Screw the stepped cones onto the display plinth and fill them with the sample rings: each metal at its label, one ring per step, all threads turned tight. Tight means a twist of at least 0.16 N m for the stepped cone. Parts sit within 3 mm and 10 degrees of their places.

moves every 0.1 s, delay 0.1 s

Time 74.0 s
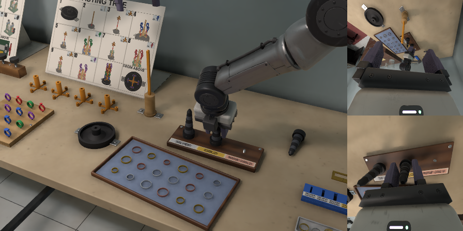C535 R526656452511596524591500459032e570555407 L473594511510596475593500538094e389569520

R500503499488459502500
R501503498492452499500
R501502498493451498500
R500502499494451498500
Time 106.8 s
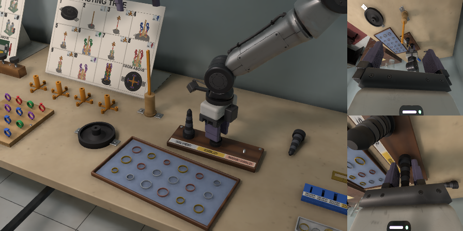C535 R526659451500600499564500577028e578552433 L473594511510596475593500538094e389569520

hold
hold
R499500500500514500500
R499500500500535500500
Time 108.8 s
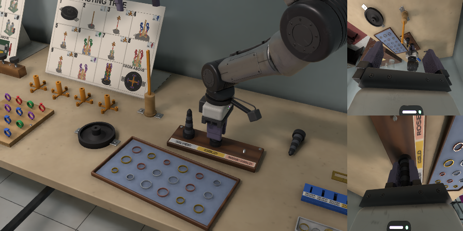C535 R526659451500600500447500415020e555560396 L473594511510596475593500538094e389568520

R500501500500552499500
R499501500500551499500
R499501500500551500500
R499501500500552500500
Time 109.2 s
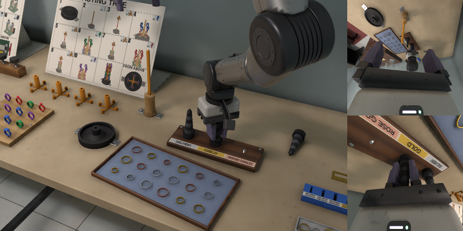C535 R526659451500600500402500479020e540563388 L473594511510596475593500538094e389568520

R499501500500552499500
R499501500500551499500
R499501500500552499500
R499501500500552499500
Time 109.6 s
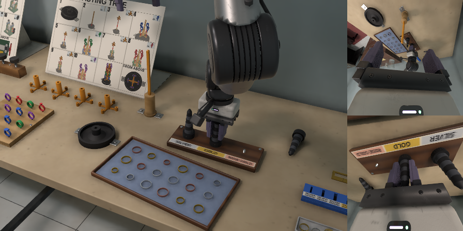C535 R526659451500600500416500554020e520566385 L473594511510596475593500538094e389568520

R499501500500539500500
R500501501500519500500
hold
hold
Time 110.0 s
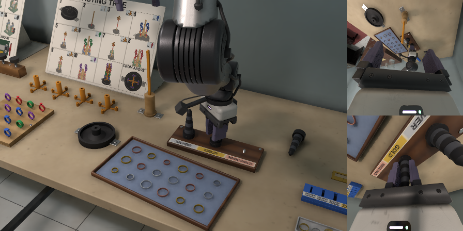C535 R526659451500600499456501590021e504567387 L473594511510596475593500538094e389568520

R500500500
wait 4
R500500500500500500511
hold
hold
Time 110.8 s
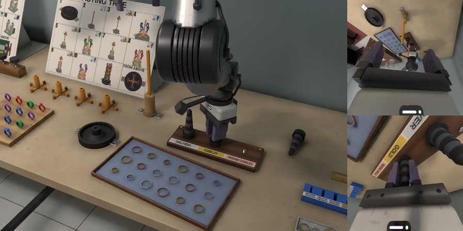C535 R526659451500600499456501590026e504567387 L473594511510596475593500538094e389568520

hold
R500500502501490500500
R500500502501468500500
R501500501500452500500
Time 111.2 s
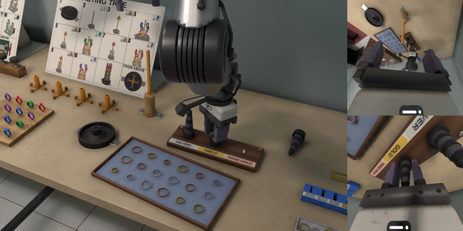C535 R525659451500600500446500584031e505567386 L473594511510596475593500538094e389568520

R501500501500447500500
R500500501500446500500
R500500500499446500500
R501500500500457501500
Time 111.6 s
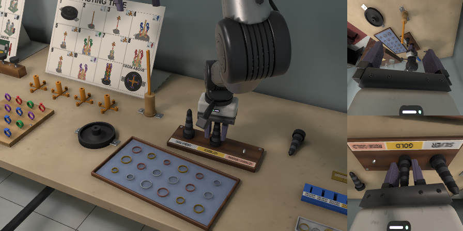C535 R526659451501600500400501509031e532564386 L473594511510596475593500538094e389568520

R500500500500478501500
R499500499
hold
hold
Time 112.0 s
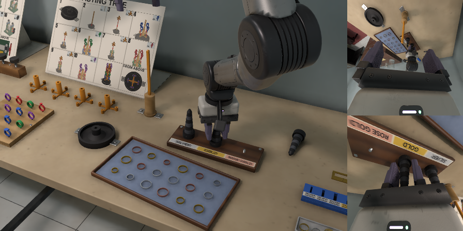C535 R526659451500600500401500489031e537564387 L473594511510596475593500538094e389568520

hold
R500500500500500500469
hold
hold
hold
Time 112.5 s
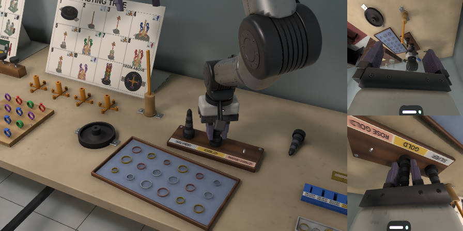C535 R526659451500600500401500489021e537563387 L473594511510596475593500538094e389568520

hold
hold
R499500500500502500500
R499500500500513500500
R499500500500525500500
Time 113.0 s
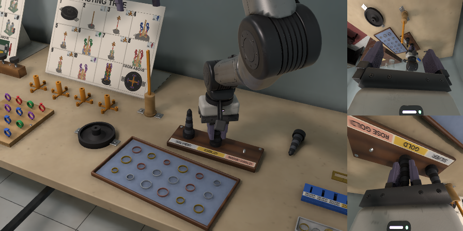C535 R526659451500600500400500492021e537564387 L473594511510596475593500538094e389568520

R499500500500532500500
R499500499500534500500
R499500499500534500500
R499500499500534500500
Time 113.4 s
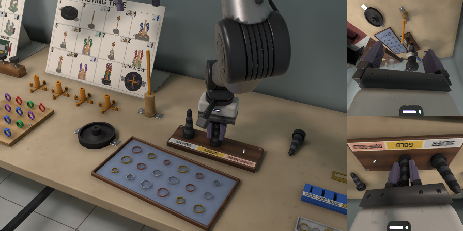C535 R526659451500600500407500537021e526565385 L473594511510596475593500538094e389568520

R499500500500534500500
R499500500500534500500
R499500500500533500500
R499500500500532500500
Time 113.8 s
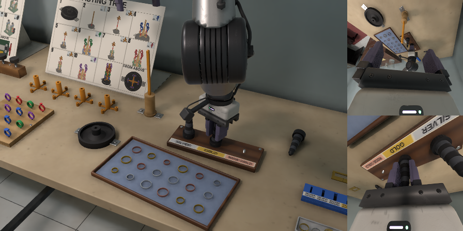C535 R526659451500600499440501580021e509567386 L473594511510596475593500538094e389568520

R500500501500522500500
hold
hold
hold
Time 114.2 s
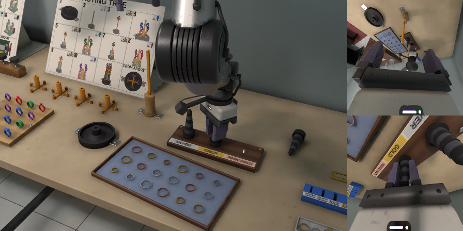C535 R526659451500600499455501590020e504568387 L473594511510596475593500538094e389568520

hold
R500500500500501499516
hold
hold
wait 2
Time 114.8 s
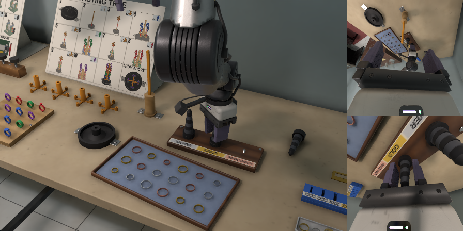C535 R526659451501600499456501590036e503568387 L473594511510596475593500538094e389568520

hold
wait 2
R500491500500493501500
R500480500500485501500
R502466500500476500500
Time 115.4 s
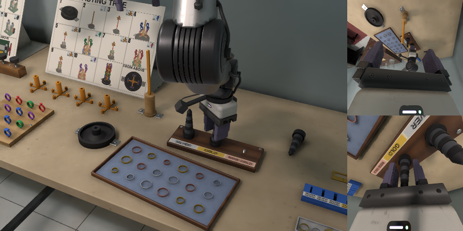C535 R526655451500600499447501585036e506566384 L473594511510596475593500538094e389568520

R503460500500470500504
R519470499502476499500
R537485499503485498500
R547496499504492498500
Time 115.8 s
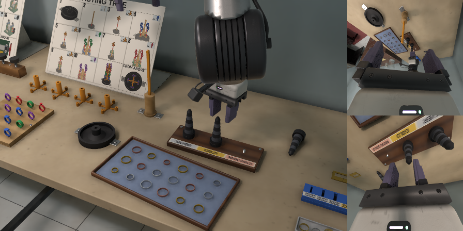C535 R531643451502600501423500563036e517561378 L473594511510596475593500538094e389568520

R550501499504495497500e538490499
R550504499504495497500e535491501
R549507499504495497500e531493503
R545515499504497497500
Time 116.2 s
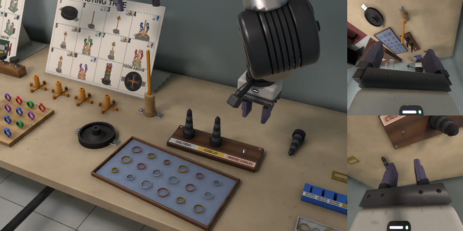C535 R555644450506599508417500555040e536557377 L473594511510596475593500538094e389569520

R543523499504498498500
R540528499504498498500
R538528499504498498500
R529523499503498498500
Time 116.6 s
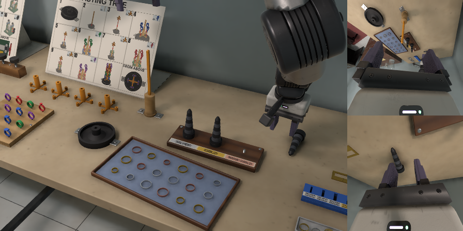C535 R573656449509599515415500553040e545558384 L473594511510596475593500538094e389569520

R520515499
R510508500
R503502500
hold
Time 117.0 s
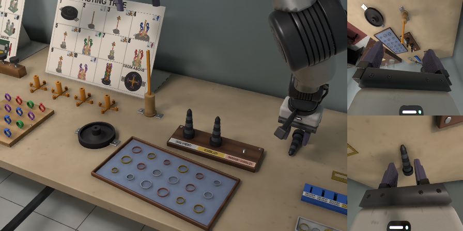C535 R579660449509598516414500552040e548559388 L473594511510596475593500538094e389569520

hold
hold
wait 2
R500510500500500500494
R500519500
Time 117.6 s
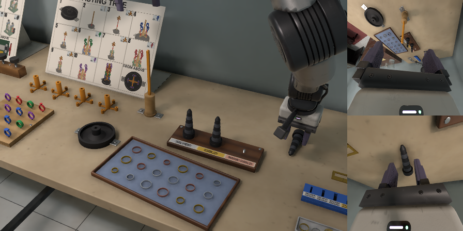C535 R579660449510598516414500552040e548559387 L473594511510596475593500538094e389569520

R500523501
R500521501
R500512501
R500504500500499499500
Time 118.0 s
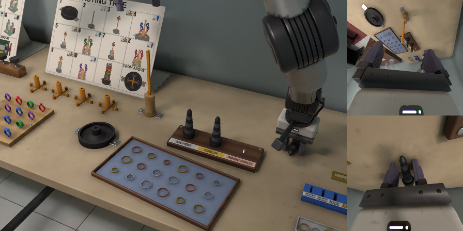C535 R579670449509598516414500552034e547564394 L473594511510596475593500538094e389569520

hold
R500500499500500500465
hold
hold
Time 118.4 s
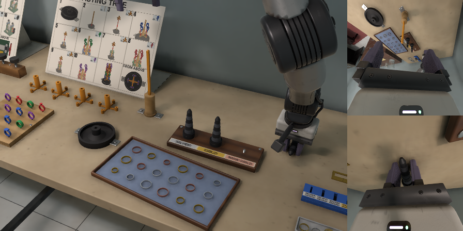C535 R579670449510598516414500551019e547564394 L473594511510596475593500538094e389569520

hold
hold
hold
R500489500498496501500
R499477500496490501500
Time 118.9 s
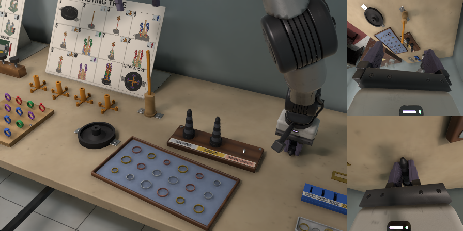C535 R579669449509598516414500551018e547564394 L473594511510596475593500538094e389569520

R498465499494482502500
R494459497491474503500
R492466496489466502500
R490479495489460501500
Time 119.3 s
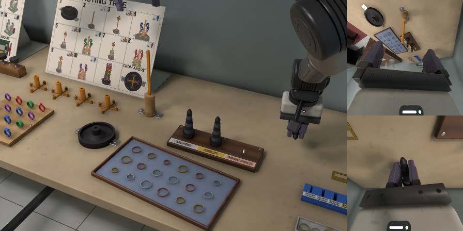C535 R577652448503600505401502513018e560551387 L473594511510596475593500538094e389569520

R487488495489458500500
R487490494489457499500
R487491494489457496500
R488492495491458494500
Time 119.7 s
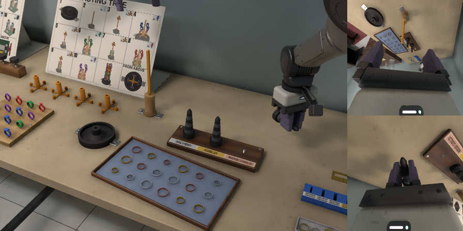C535 R572648446505600492409502458018e569546390 L473594511510596475593500538094e389569520

R488492496492458493500
R489491496493458492500
R489491497494458491500
R488491497495458490500
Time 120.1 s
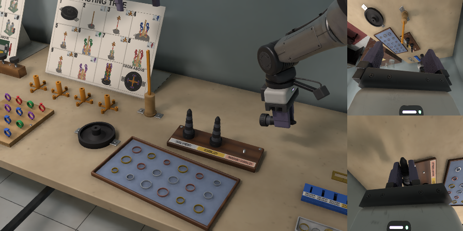C535 R566644444526596490461501408018e574542394 L473594511510596475593500538094e389569520

R488491498498457490500
R488492499500457490500
R488493499501458489500
R487495500503460488500
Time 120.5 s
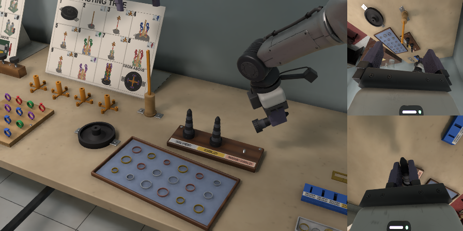C535 R561640444542590511525501403018e576540393 L473594511510596475593500538094e389569520

R487497500508467482500
R487498500515476477500
R485500500521480474500
R485501500523479473500e469524492
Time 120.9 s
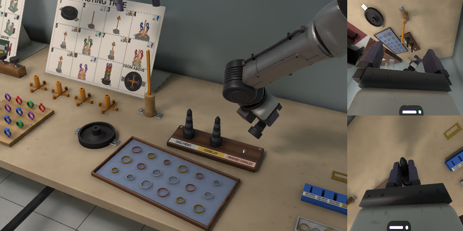C535 R555639444557568547563501422018e568545388 L473594511510596475593500538094e389569520

R483501500526478474500e470526499
R481500501530478477500e469528505
R480504500528479481500e468530511
R483509499523482485500e466531517
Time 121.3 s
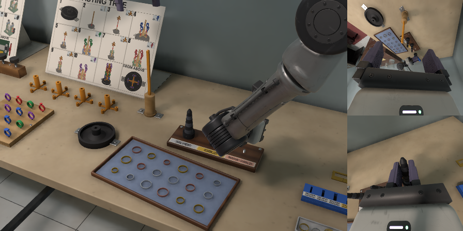C535 R548640444554526580583501444018e558554388 L473594511510596475593500538094e389569520

R489515500515489490500e469527519
R495520500506496496500
R499516500
hold
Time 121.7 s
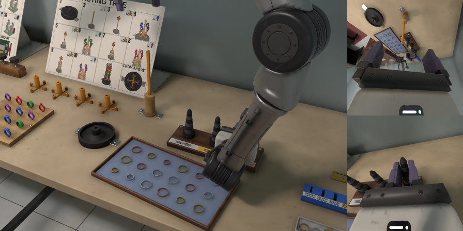C535 R544647444544504590590500456018e545565396 L473594511510596475593500538094e389568520

R501501500
R501500500500500500500
hold
hold
hold
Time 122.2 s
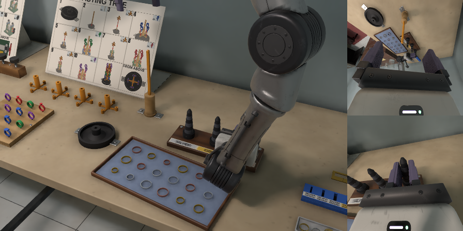C535 R544648443544504590590500456018e543566397 L473594511510596475593500538094e389568520

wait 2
R500503500
R501506500500500499500
R500506501
R500505500
R500505499
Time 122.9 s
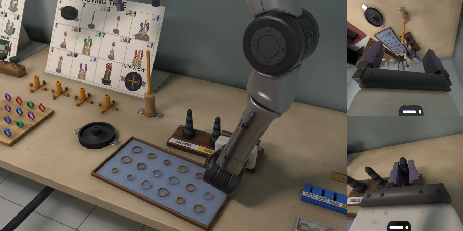C535 R544650444544504590590499456018e541568399 L473594511510596475593500538094e389568520

R500504499
hold
hold
R500500500500500500500
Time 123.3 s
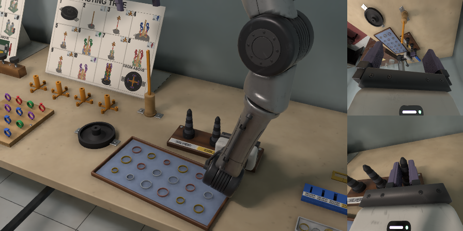C535 R545651444544503590590499456018e540569400 L473594511510596475593500538094e389568520

hold
hold
hold
R500500500500500500515
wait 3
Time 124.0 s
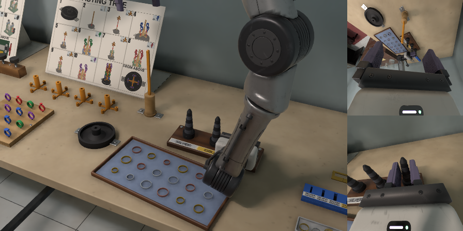C535 R545651444544503590590499456027e540569400 L473594511510596475593500538094e389568520

hold
hold
R500503500491500504500
R501505501482500508500
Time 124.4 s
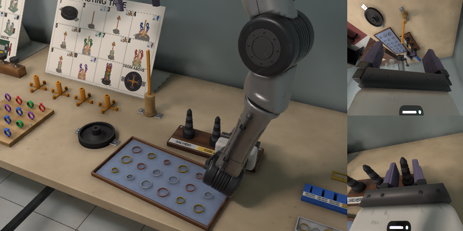C535 R544651444544505590590499456033e540569400 L473594511510596475593500538094e389568520

R503505500473500512500
R502506502467501516500
R500505501466500517500
R499505500467500516500
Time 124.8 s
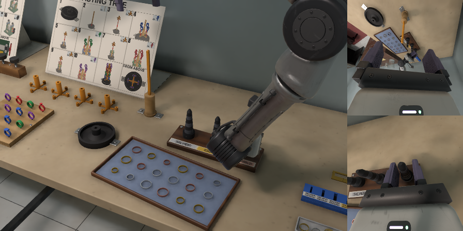C535 R545654444538556574590499455033e559555391 L473594511510596475593500538094e389568520

R499505499469500515500
R499505499471500514500
R499504499473500513500
R498504498474497512500
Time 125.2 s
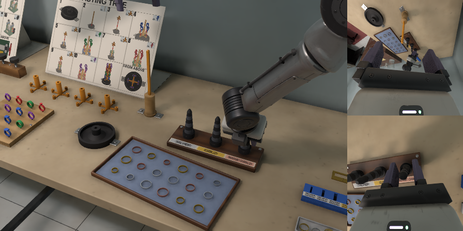C535 R545656444521588542590499456033e571547395 L473594511510596475593500538094e389568520

R499504497473488510500
R499504496475477508500
R500503497482463504500
R501503497488452501500
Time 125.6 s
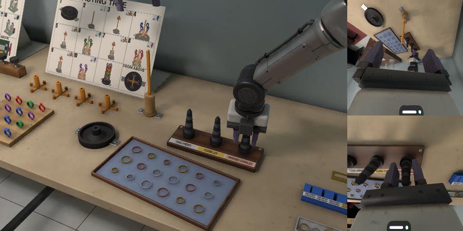C535 R543657443503599515598500480033e579545406 L473594511510596475593500538094e389568520

R502503497491448498500
R502502498492450497500
R501502499494461497500
R502501500496473498500
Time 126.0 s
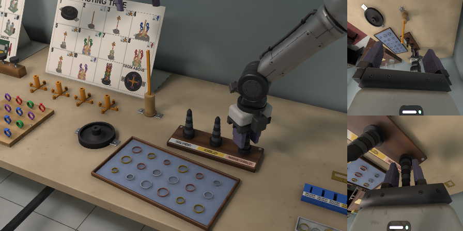C535 R544658442499600502583500556033e585543423 L473594511510596475593500538094e389568520

R501501499498487499500
hold
hold
hold
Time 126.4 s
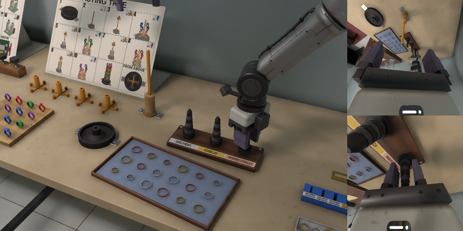C535 R544658442500600500576500565033e585543425 L473594511510596475593500538094e389568520

hold
hold
hold
R500500500500500500467
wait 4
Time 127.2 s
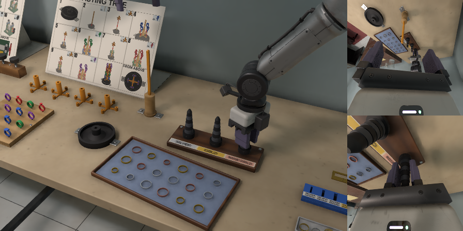C535 R544658442500600500576500565021e585543425 L473594511510596475593500538094e389568520

hold
R499500500500511500500
R499500500500532500500
R499500500500547500500
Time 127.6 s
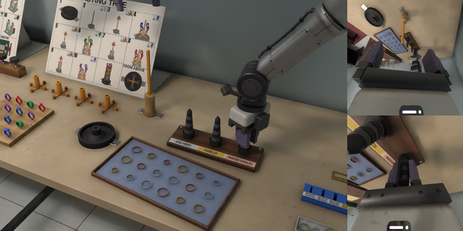C535 R544658442500600500580500560020e585543424 L473594511510596475593500538094e389568520

R499500500500552500500
R500500500500552500500
R500500500500552500500
R500500500500552500500
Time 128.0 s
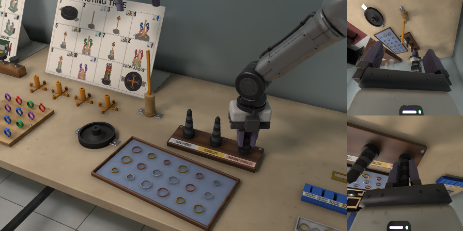C535 R544658442500600500599500490020e582544417 L473594511510596475593500538094e389568520

R500500500500552500500
R501500500500552499500
R501500500500552499500
R501500500500552499500
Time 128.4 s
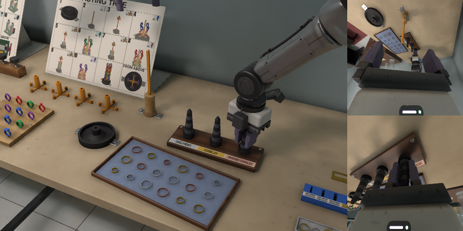C535 R543658442500600500555500416020e578546407 L473594511510596475593500538094e389568520

R501500499500552499500
R501500499500551499500
R501500499500551499500
R501500499500552500500e480507478
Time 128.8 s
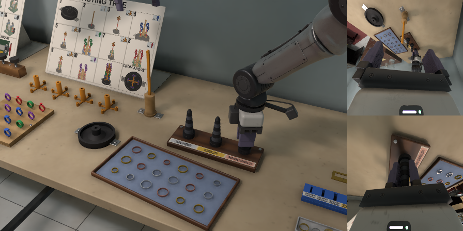C535 R543658443500600500479500402020e572548399 L473594511510596475593500538094e389568520

R501500498500552500500
R501500498500551499500
R501500498500552499500
R501500498500552500500
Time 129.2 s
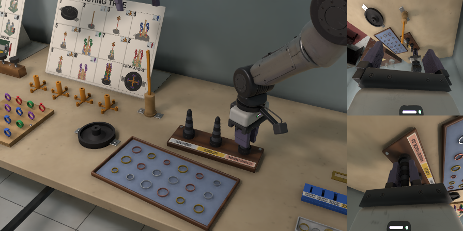C535 R544658443500600500416500446020e561552390 L473594511510596475593500538094e389568520

R500500498500551500500
R500500498500552500500
R500500498499552500500
R499500498499552500500
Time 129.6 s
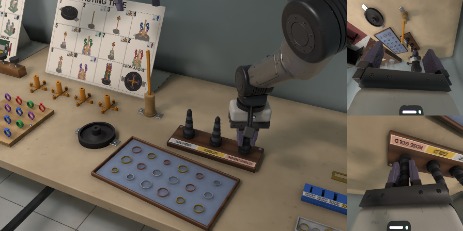C535 R544658443500600500402500522020e547556383 L473594511510596475593500538094e389568520

R499500498500551500500
R499501498500552500500
R499501498500552500500
R498501498499540500500
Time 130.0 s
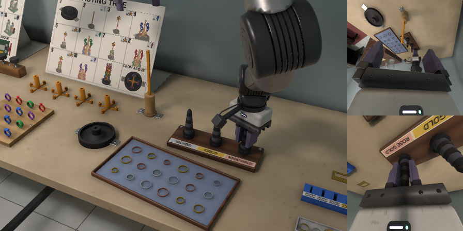C535 R544658443500600500439500579020e532560380 L473594511510596475593500538094e389568520

R498501498499519500500
hold
hold
R500500499500500500500
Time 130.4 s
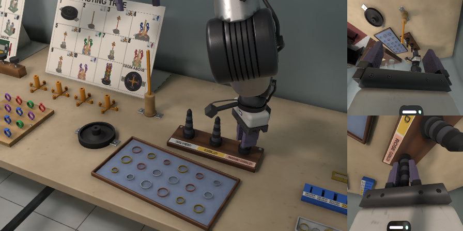C535 R544658442500600500472500596020e522563381 L473594511510596475593500538094e389568520

hold
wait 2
R500500499500499500511
hold
hold
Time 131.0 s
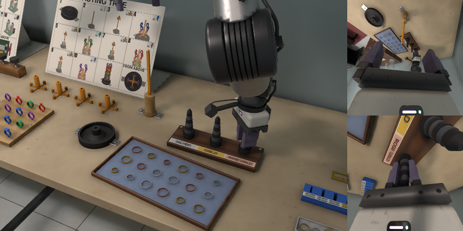C535 R544658442500600500473500596020e522563381 L473594511510596475593500538094e389568520

hold
hold
hold
R499500502500498500500
